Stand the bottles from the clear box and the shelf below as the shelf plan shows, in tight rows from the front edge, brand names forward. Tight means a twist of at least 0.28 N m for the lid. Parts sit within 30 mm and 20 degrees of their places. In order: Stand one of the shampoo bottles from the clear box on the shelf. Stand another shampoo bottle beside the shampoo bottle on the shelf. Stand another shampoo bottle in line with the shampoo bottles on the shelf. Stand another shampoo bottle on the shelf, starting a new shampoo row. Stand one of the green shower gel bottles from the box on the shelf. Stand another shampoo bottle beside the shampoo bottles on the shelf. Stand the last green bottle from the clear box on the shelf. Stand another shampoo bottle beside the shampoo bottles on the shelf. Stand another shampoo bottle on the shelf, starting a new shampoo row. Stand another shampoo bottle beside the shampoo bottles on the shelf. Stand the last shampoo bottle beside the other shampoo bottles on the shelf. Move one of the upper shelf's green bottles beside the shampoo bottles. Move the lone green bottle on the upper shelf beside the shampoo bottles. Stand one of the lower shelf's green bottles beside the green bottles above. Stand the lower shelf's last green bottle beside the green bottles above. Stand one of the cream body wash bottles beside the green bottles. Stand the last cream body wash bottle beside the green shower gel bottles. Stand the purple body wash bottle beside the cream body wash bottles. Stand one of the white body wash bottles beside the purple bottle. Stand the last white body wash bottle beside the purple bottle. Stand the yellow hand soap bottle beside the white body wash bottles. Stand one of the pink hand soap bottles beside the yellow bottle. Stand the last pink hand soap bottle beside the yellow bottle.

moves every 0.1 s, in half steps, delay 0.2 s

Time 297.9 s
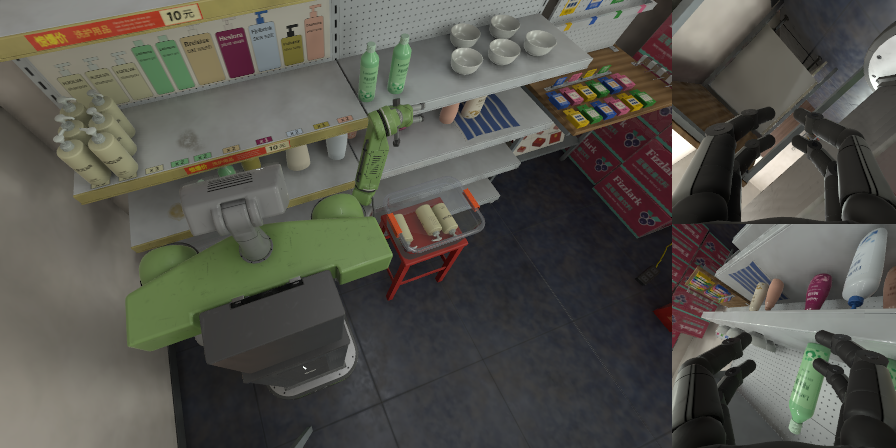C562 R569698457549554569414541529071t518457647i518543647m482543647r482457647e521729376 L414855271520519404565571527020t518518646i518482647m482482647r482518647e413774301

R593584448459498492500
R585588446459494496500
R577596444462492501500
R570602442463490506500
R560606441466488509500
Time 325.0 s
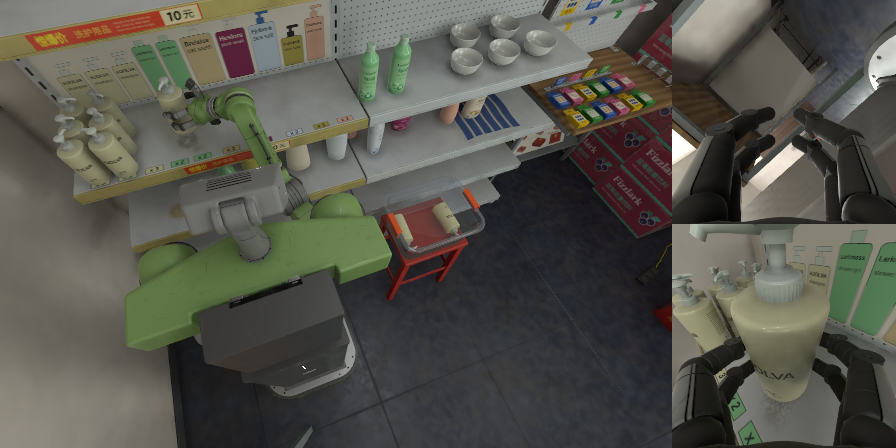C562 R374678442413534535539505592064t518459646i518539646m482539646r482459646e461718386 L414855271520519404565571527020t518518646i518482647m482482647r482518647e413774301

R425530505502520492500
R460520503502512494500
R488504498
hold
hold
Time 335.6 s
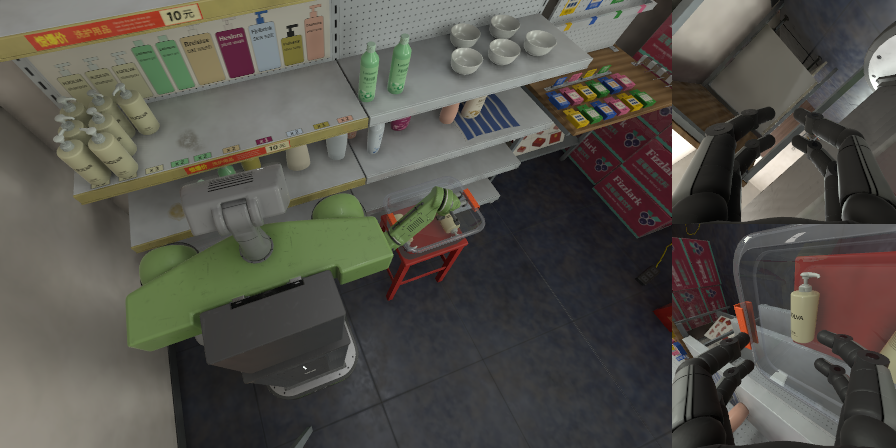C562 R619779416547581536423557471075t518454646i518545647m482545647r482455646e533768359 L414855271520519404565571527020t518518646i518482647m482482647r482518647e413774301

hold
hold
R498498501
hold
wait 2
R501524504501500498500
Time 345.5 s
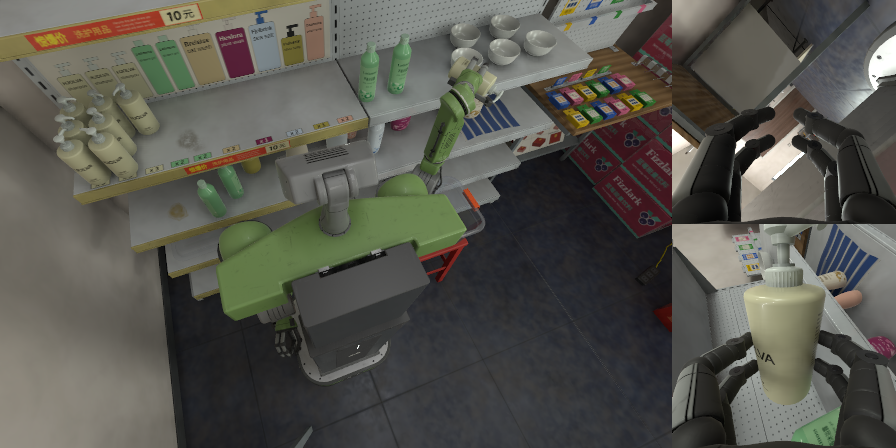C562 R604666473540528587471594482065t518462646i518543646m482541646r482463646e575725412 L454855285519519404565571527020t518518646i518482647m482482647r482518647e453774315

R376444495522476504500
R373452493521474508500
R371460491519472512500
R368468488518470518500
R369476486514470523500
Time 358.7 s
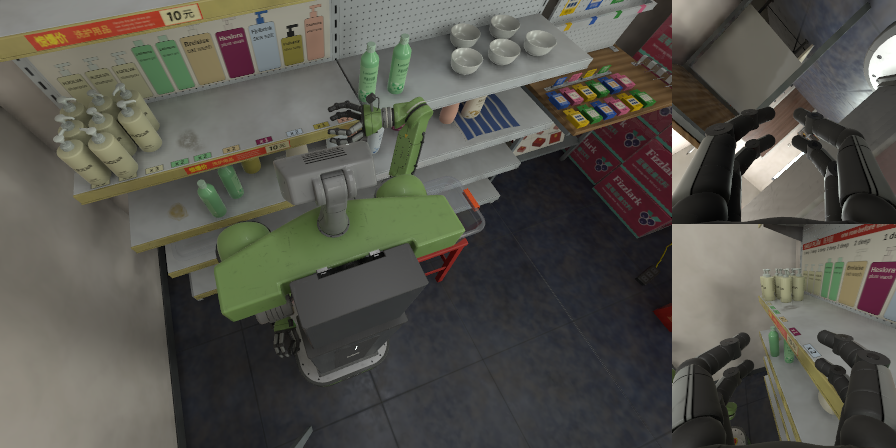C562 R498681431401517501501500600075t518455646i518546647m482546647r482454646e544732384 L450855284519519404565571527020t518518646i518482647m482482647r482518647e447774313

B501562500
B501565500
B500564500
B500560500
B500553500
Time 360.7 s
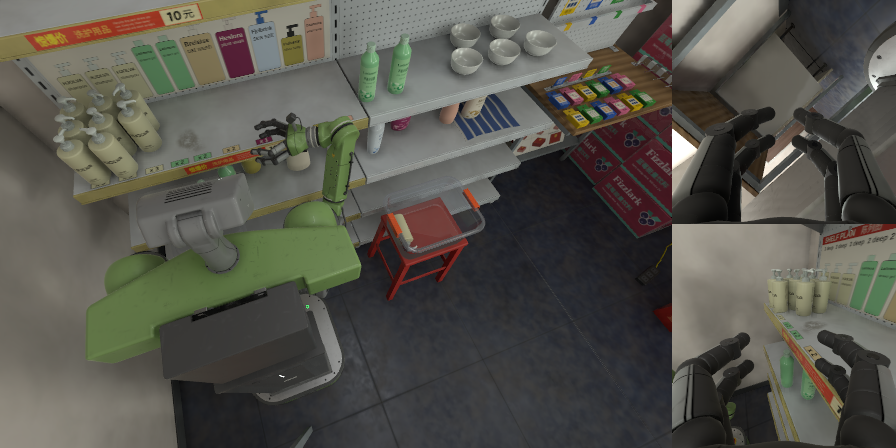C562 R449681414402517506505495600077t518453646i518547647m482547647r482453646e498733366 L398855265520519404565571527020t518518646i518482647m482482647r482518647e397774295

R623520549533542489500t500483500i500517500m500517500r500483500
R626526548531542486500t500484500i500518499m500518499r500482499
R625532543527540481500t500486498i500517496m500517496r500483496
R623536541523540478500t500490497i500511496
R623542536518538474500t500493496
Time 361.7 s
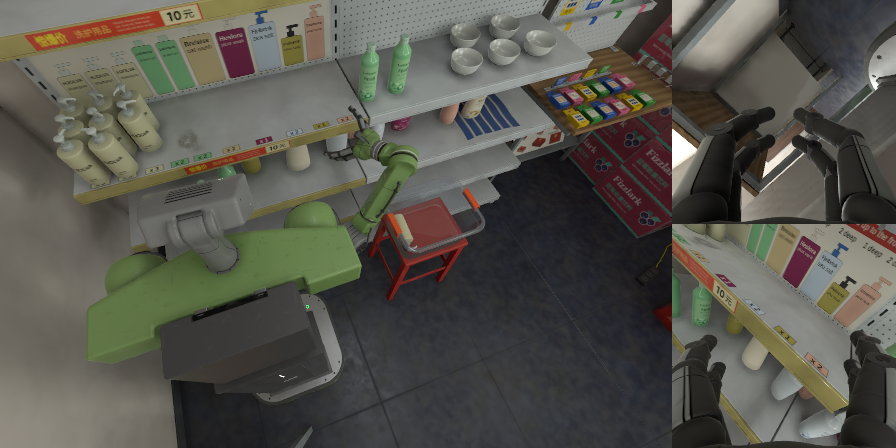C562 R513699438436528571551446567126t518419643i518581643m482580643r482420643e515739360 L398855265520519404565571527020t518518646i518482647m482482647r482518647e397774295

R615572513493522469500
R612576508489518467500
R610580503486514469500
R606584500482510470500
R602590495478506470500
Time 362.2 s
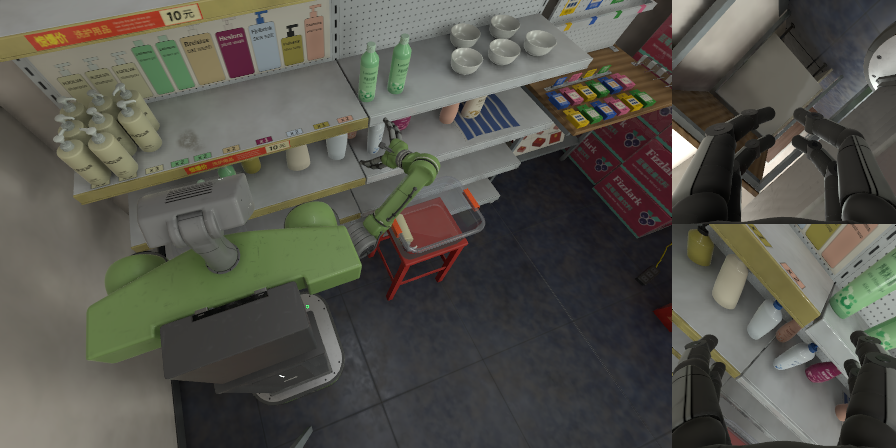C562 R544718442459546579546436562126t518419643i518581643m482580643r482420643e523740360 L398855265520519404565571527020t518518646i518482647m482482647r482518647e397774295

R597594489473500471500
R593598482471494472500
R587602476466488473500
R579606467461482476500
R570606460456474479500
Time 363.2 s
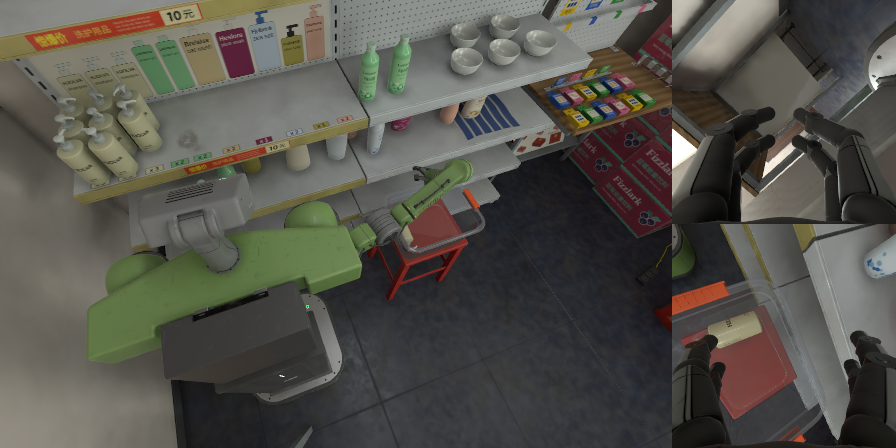C562 R586769427471592526499473596126t518419643i518581643m482580643r482420643e542730372 L398855265520519404565571527020t518518646i518482647m482482647r482518647e397774296

R492520471466468502500e511454534
R492508483481482501500
R496500493
hold
R499498498500500500500
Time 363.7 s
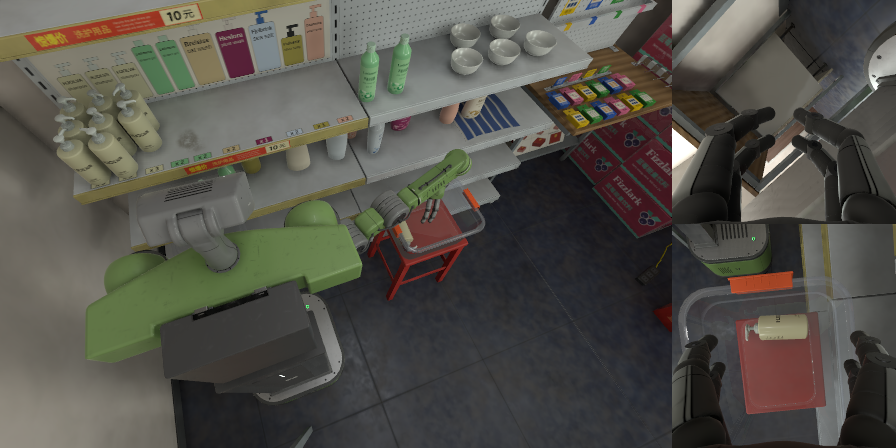C562 R586776418467594491473500596126t518419643i518581643m482580643r482420643e544720378 L398855266519519404565571527020t518518646i518482647m482482647r482518647e397774296

hold
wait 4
R496498499
hold
R498498499
hold
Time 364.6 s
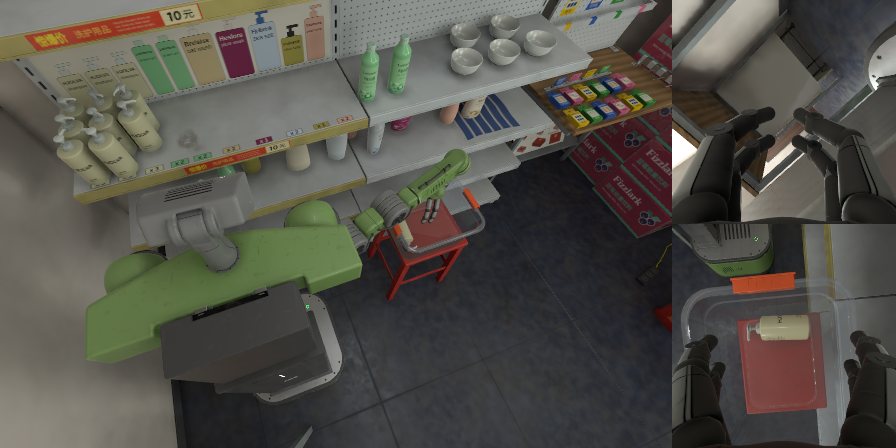C562 R586776418467594491473500596126t518419643i518581643m482580643r482420643e544720378 L398855265519519404565571527020t518518646i518482647m482482647r482518647e397774296

hold
R497522497
R495550496e497532497
R490578497e495542496
R492588498
R492594498
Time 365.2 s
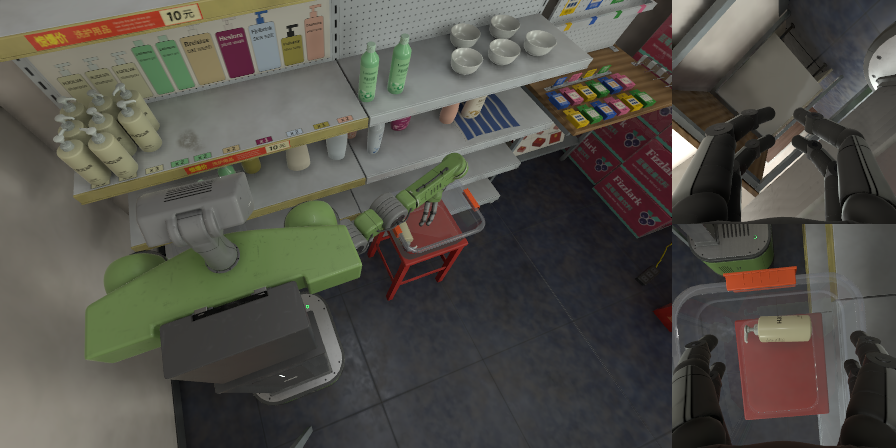C562 R585786418467594490473500596126t518419643i518581643m482580643r482420643e544725378 L398855265520519404565571527020t518518646i518482647m482482647r482518647e397774296

R492592498
R488588497
R487582494
R487568494
R485552495
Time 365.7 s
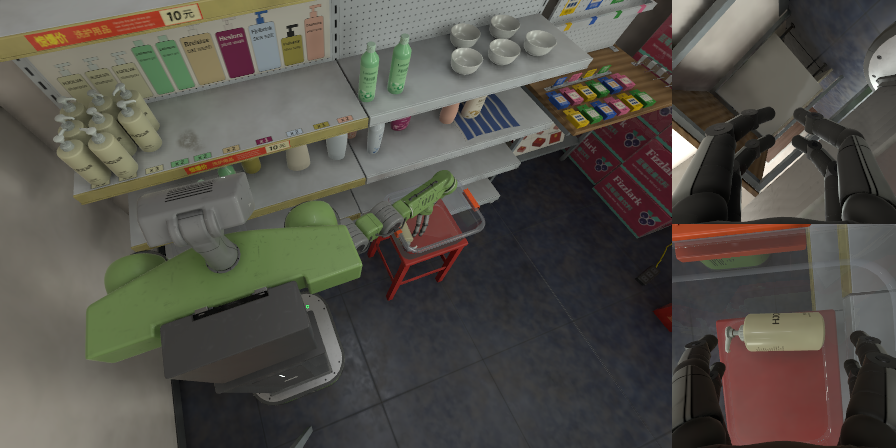C562 R583810417466594490473500596126t518419643i518581643m482580643r482420643e543737378 L398855265520519404565571527020t518518646i518482647m482482647r482518647e397774295

R485540495
R487532496
R490522497
R492516498
R495508496
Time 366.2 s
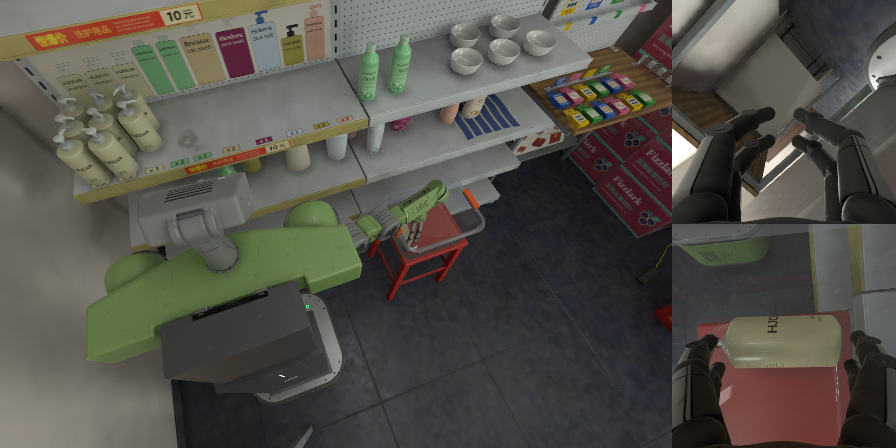C562 R579821416467594490473500596126t518419643i518581643m482580643r482420643e541742377 L398855265519519404565571527020t518518646i518482647m482482647r482518647e397774295

hold
R498498499
hold
Rt500504502i500496502m500497502r500503502
Rt500506503i500494503m500495503r500505503
Rm500494503r500505503
Ri500495502m500493502r500506502
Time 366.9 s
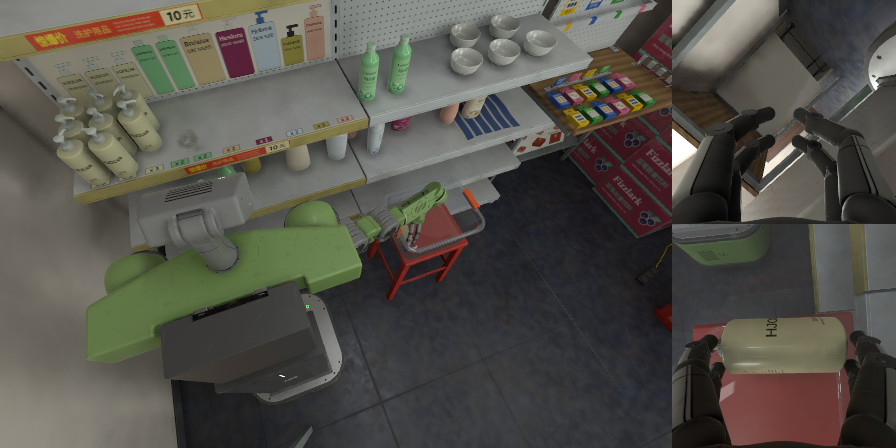C562 R579822416467594491473500596126t518421644i518579644m482579644r482421644e540743377 L398855265519519404565571527020t518518646i518482647m482482647r482518647e397774295

Rt501500500i500495502m500494502r500506502
Rt500508502i500484505m500483505r500517505
Rt500517505i500472507m500472507r500529507
Rt500519505i500470506m500469507r500533507
Ri500471506
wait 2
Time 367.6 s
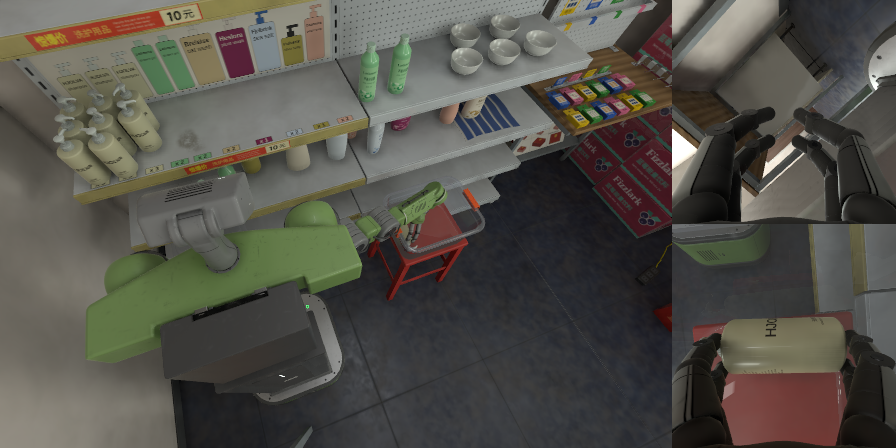C562 R579822416467594490473500596126t519426646i518573646m482573646r482425645e540742377 L398855265519519404565571527020t518518646i518482647m482482647r482518647e397774295

R502488499
R511478499501500496500
R526476504505496485500
R535480502508492473500
R529492502507492475500
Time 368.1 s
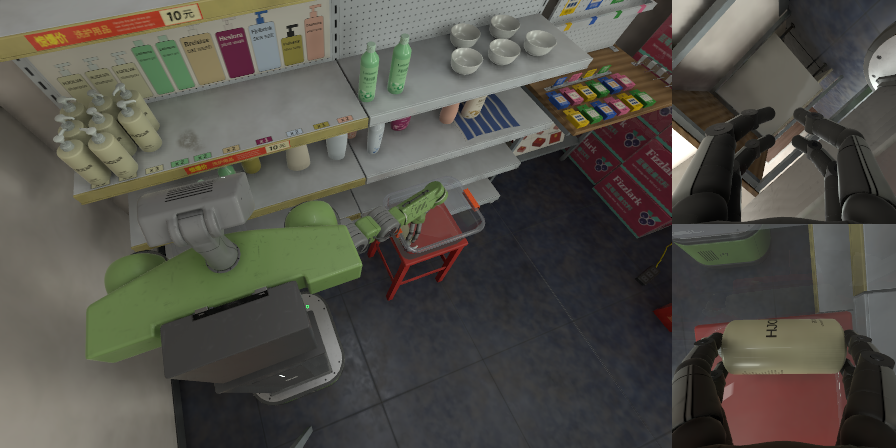C562 R581820416469595491472500596126t519427646i518572646m482573646r482425645e539743376 L398855266519519404565571527020t518518646i518482647m482482647r482518647e397774295

R517502499505496485500
R508510500502498492500
R502508499
R498502499
hold
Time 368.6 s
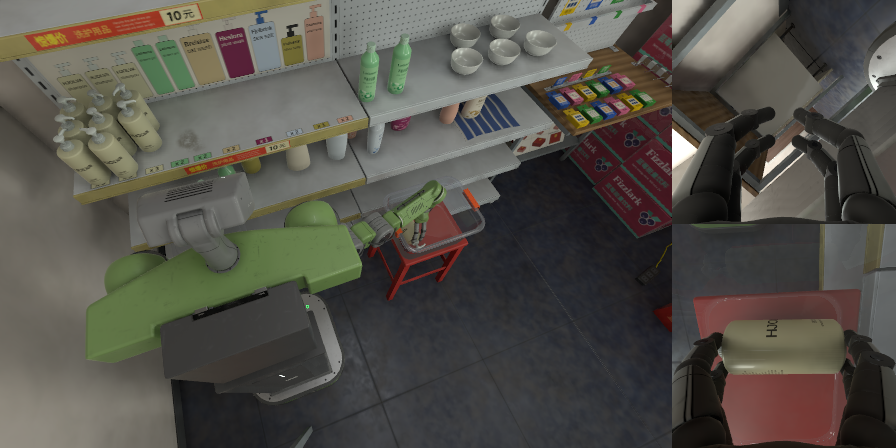C562 R587821417484598494468500595126t519426646i518572646m482573646r482425645e536748374 L398855265519519404565571527020t518518646i518482647m482482647r482518647e397774295

hold
Rt499509503i500487504m500485505r500516505
Rt500501500i500500501m500500501r500500501
Rt500499500i500501500m500501500r500499500
Rt500498500i500501500r500499500
Rt500498500m500500499r500499500
Rt500498499i500501499m500501499r500499499
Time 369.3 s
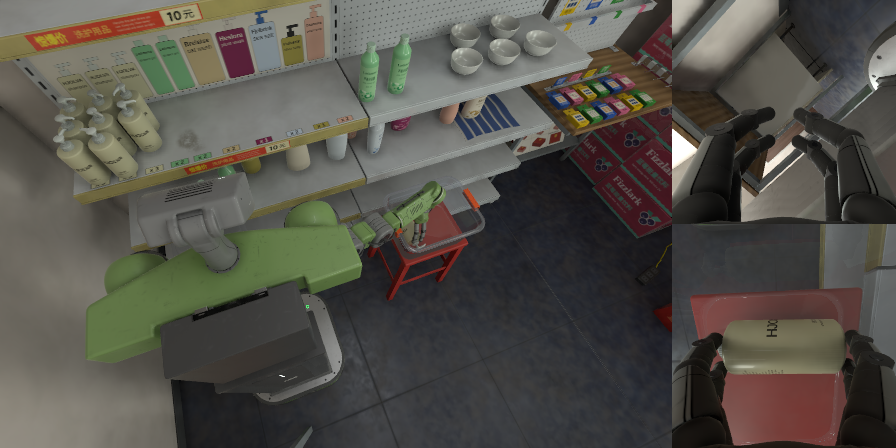C562 R586821417484599495468500595126t519424645i518576646m482576646r482422645e536748374 L398855265519519404565571527020t518518646i518482647m482482647r482518647e397774295

Rt500495497i500505497m500505497r500496497
Rt499497498r500497498
Rm500503499r500498499
Ri500501500r500501500
R500490500t500501500m500499500
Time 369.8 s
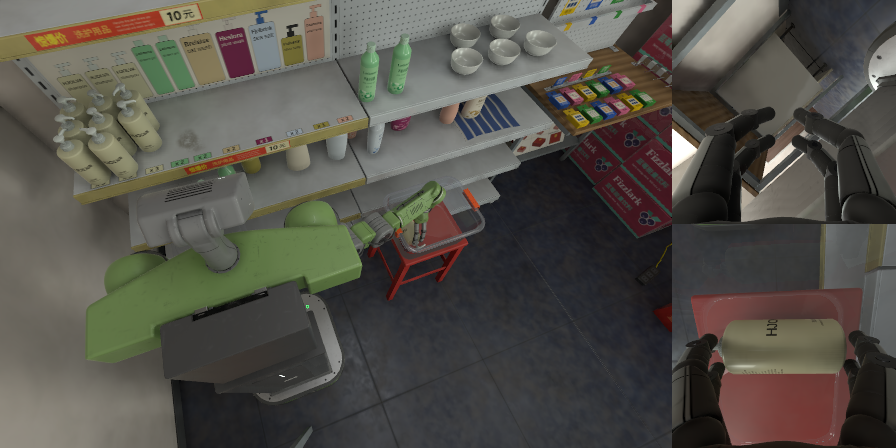C562 R586821417484599494468500595126t519419643i518580643m482581643r482419643e536748374 L398855265519519404565571527020t518518646i518482647m482482647r482518647e397774295

R504472501
R508454502i500499500
R508442500
R510434503504494499500e504492499
R513426506511482497500
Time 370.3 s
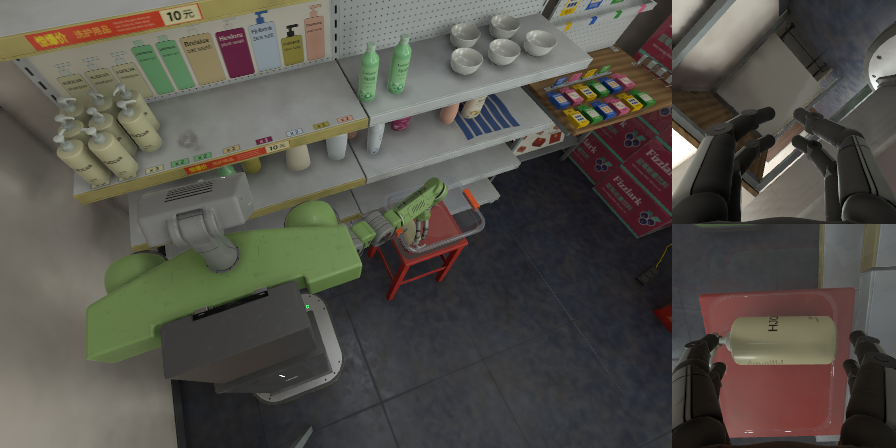C562 R588813417484599494468500595126t518420643i518580643m482579643r482420643e537746374 L398855265519519404565571527020t518518646i518482647m482482647r482518647e397774295

R513428504515468492500
R511434497518454489500
R505442491517446486500
R501448484515442484500
R498454479511440483500
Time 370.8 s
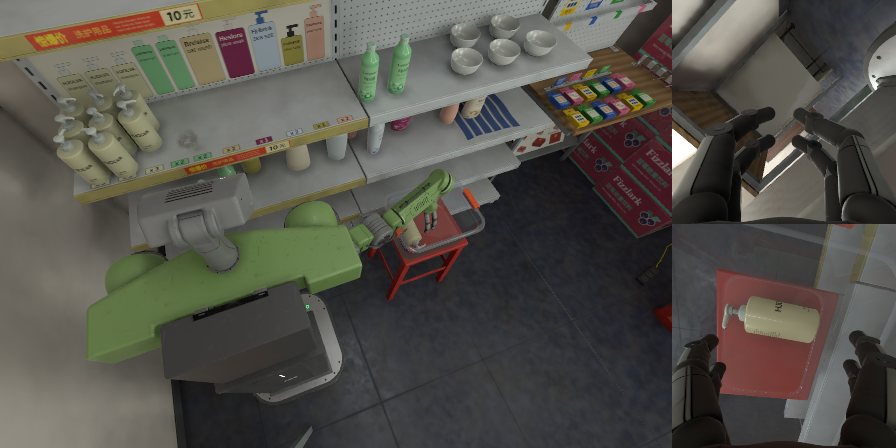C562 R591796418492600504439492579126t518420643i518580643m482580643r482420643e534747371 L398855265519519404565571527020t518518646i518482647m482482647r482518647e397774295

R498456472508440481500
R496456470506442481500
R497458468505442483500
R496460472505442485500
R493464475504440487500
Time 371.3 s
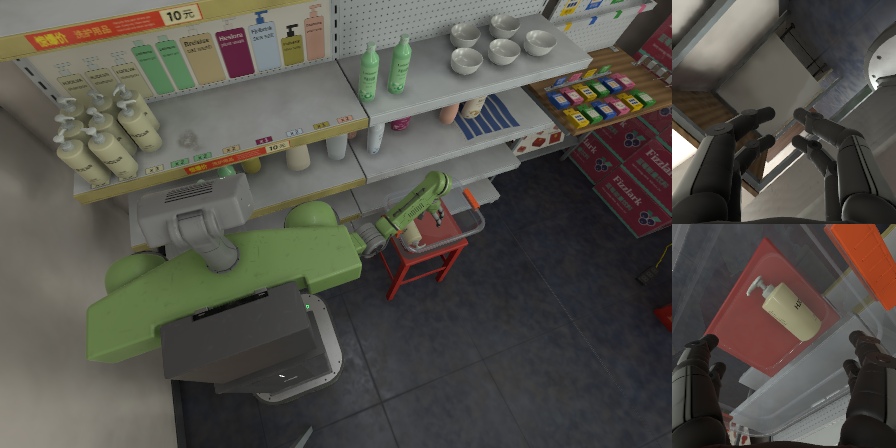C562 R591785411505599512407501536126t518420643i518580643m482580643r482420643e529752364 L398855265519519404565571527020t518518646i518482647m482482647r482518647e397774295

R489472480505438489500e487494480
R486482483504438495500e487484481
R483490489501444498500e489480486 Le501502498
R483498493501452498500e490482491
R488500497500466500500
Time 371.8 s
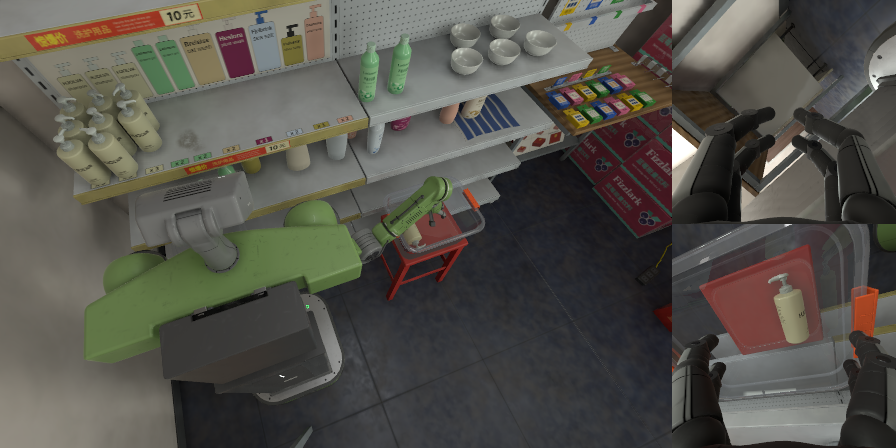C562 R588778407505598518402508483126t518420643i518580643m482580643r482420643e525750359 L398855265519519404565571527020t518518646i518482647m482482647r482518647e397774296

R494498498500484500500
hold
hold
Rt500502502i500498502m500500501r500500501
Rt500507504i500492504m500494504r500505504
Rt500511503i500488503m500489504r500510504
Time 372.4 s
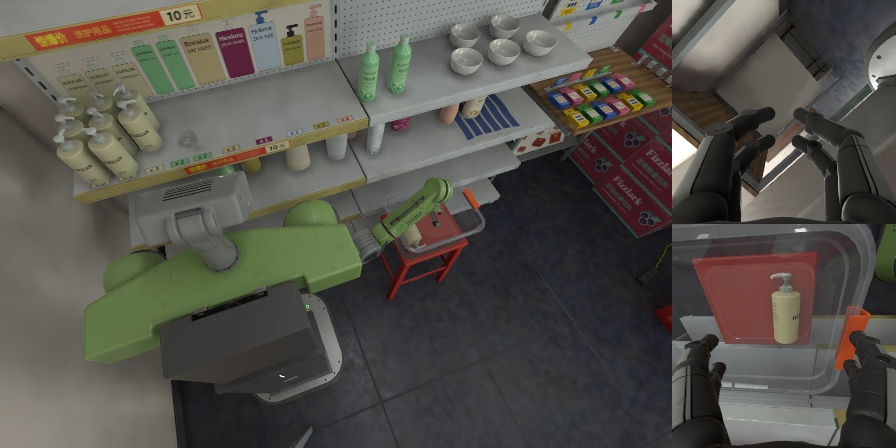C562 R587779406503598519406509468126t518420643i518580643m482580643r482420643e525749359 L398855265519519404565571527020t518518646i518482647m482482647r482518647e397774296

Rt500510502i500487502m500487503r500513503
Ri500489500m500489501r500512501
Ri500489500m500489500r500511500
Rt500502500i500489500m500489500r500511500
Rt500507500i500489500m500490500r500511500
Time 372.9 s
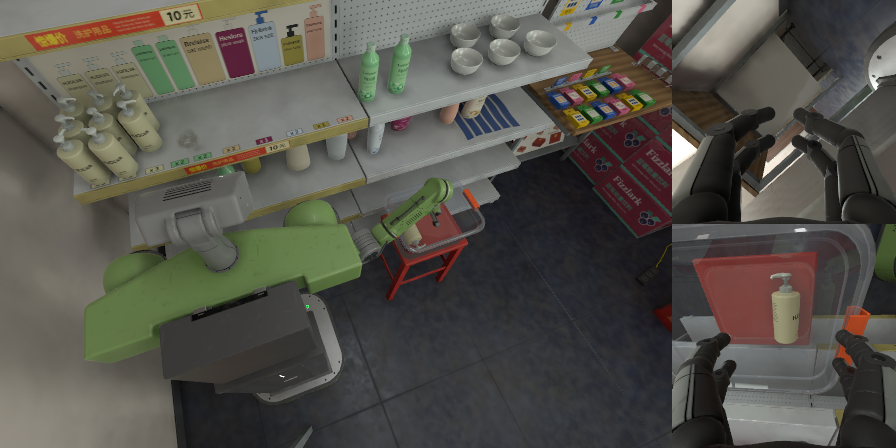C562 R587779406503598519406509468114t518433647i518563647m482565647r482435647e525749359 L398855265519519404565571527020t518518646i518482647m482482647r482518647e397774296

Rt500510500i500489500m500489500r500511500
Rt500510500i500496500m500489500r500511500
Rt500509500i500495500m500496500r500504500
Rt500509500i500496500m500496500r500504500
Rt500509500
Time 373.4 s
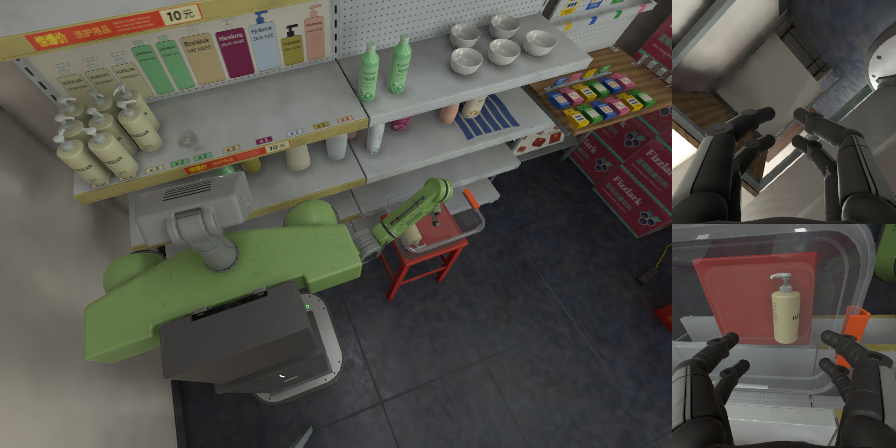C562 R587779406503598519406509468089t518444647i518549647m482548647r482452647e525749359 L398855265519519404565571527020t518518646i518482647m482482647r482518647e397774296

Rt500501500i500493500m500492500r500508500
Ri500499500m500499500r500501500
Rt500502500
R498502499t500508499i500492499m500492499r500508499
R497524503t500502500i500501500m500501500r500499500
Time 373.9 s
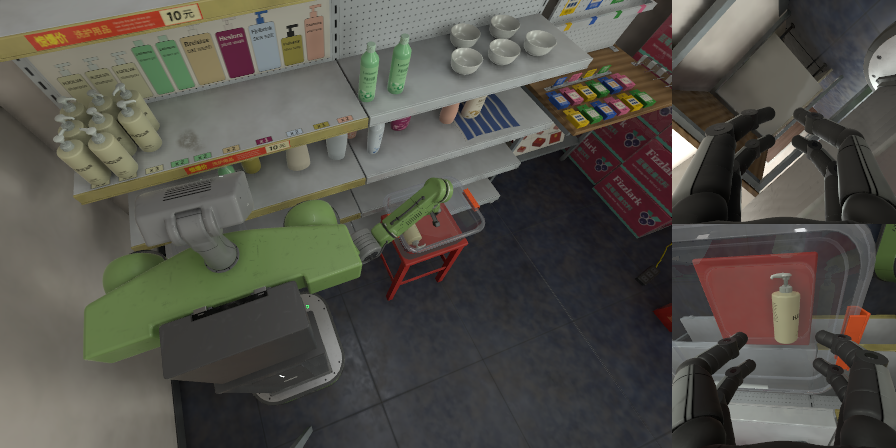C562 R587779406503598519406509468077t518451647i518543647m482543647r482456647e525749359 L398855265519519404565571527020t518518646i518482647m482482647r482518647e397774296

R497550512t500501500
R495574517500498500500t500499500m500505500r500495500
R494588521
R493592523
R496592522
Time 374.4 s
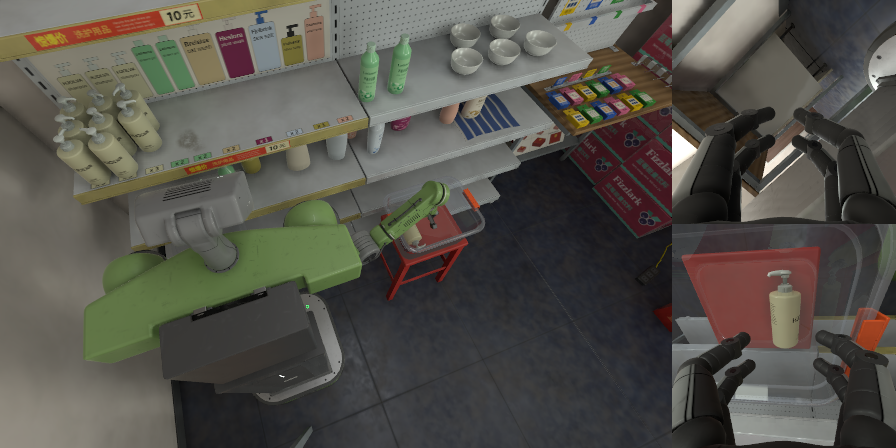C562 R586791409502598519406508467073t518455647i518544647m482545647r482455647e523756359 L398855265519519404565571527020t518518646i518482647m482482647r482518647e397774296

R496586520
R497580518
R498572514
R498566512502498499500
R499554510
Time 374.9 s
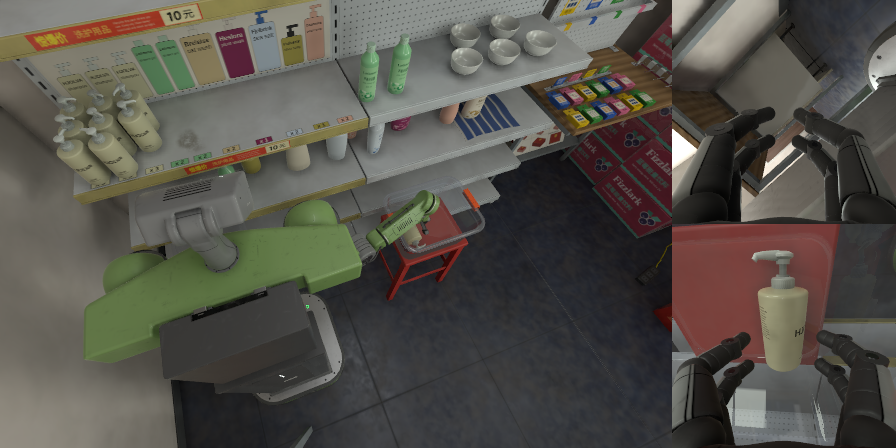C562 R585814415502598519406508467074t518455647i518545647m482545647r482455647e521761360 L398855265520519404565571527020t518518646i518482647m482482647r482518647e397774296

R500540506
R501528504
R499520504
R499510502
hold
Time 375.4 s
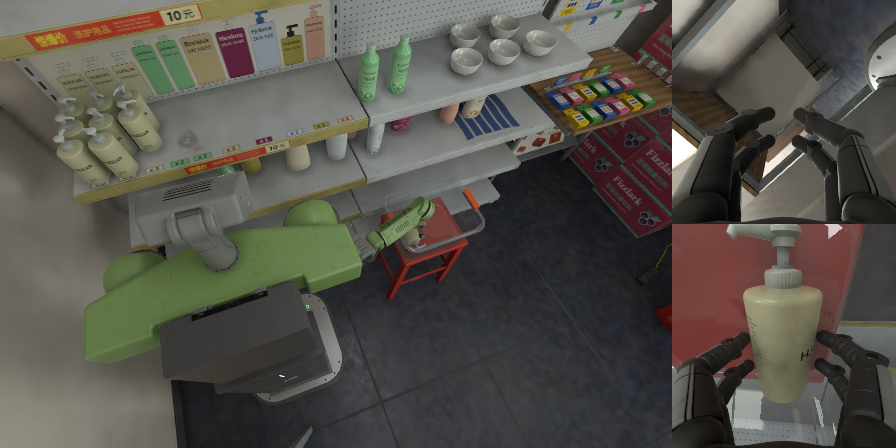C562 R586826417502598519406508466074t518455647i518545647m482545647r482455647e521762361 L398855265519519404565571527020t518518646i518482647m482482647r482518647e397774296

hold
hold
R498498499t500502500i500498500m500498500r500502500
Rt500505500i500495500m500495500r500505500
hold
Rt500505500i500500499m500495500r500505500
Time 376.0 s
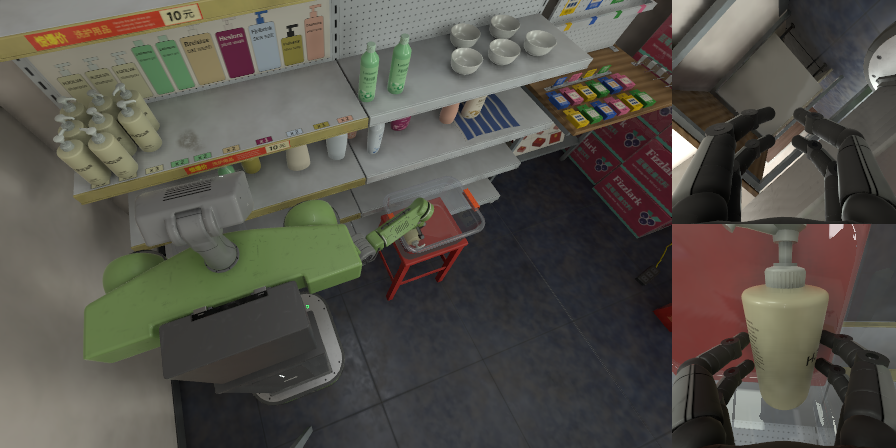C562 R586827417502598520406509466072t518456647i518544647m482544647r482456647e521762360 L398855265519519404565571527020t518518646i518482647m482482647r482518647e397774296

Ri500494500m500494500r500506500
Rt500513498i500479497m500480497r500520497
Rt500522495i500465492m500466492r500533492
Rt500526494i500462490m500463490r500537490
Rt500525494
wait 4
R500496500
hold
hold
R498482499
R499468498
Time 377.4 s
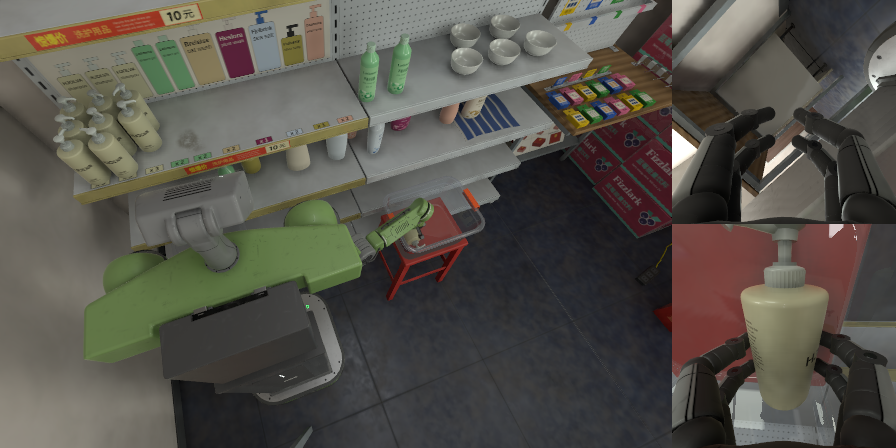C562 R586827417502598520406509466065t518461646i518542646m482541646r482460646e521762360 L398855265519519404565571527020t518518646i518482647m482482647r482518647e397774296

R501446496
R500424494
R499402496
R499388498498500499500
R501382498
